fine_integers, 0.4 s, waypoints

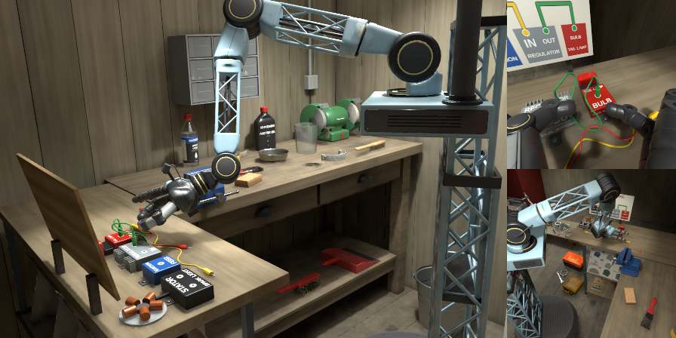R 736 415 73, 72 54 -43, 58 -81 -6, 46, tips 0 -37 158, 30 123 158, 0 32 160, -30 122 159. Base. Camera 33 1384 510, 34 -91 -25, -94 -34 -4
73642,41542,7343,-22837,-6885,-14067,4577,0,-3696,15824,3034,12312,15848,0,3211,16026,-3034,12207,15936,0,0,0

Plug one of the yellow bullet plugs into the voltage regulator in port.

68032,42017,8330,-27782,-3247,-10596,4280,0,-3399,15818,3034,12512,15648,0,3257,16041,-3034,12595,15549,-1,1,-1
